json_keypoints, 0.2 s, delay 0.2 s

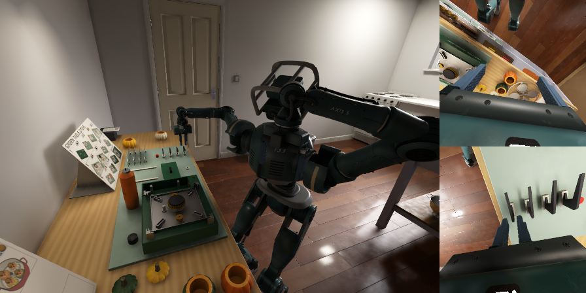R 152 -611 92, 0 0 -100, 92 -38 0, 18. L 309 171 327, 0 0 -100, 0 100 0, 110. Base. Camera 777 419 618, -62 -67 -42, -74 67 2
{"right": {"points": [151.8, -611.1, 212.0, 133.9, -603.6, 92.0, 169.5, -618.3, 91.9]}, "left": {"points": [308.6, 170.9, 446.8, 308.5, 235.8, 326.7, 308.7, 105.8, 326.8]}, "base": [0.0, 0.0, 0.000]}

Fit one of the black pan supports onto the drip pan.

{"right": {"points": [151.4, -610.2, 197.3, 133.6, -602.7, 77.3, 169.1, -617.4, 77.3]}}
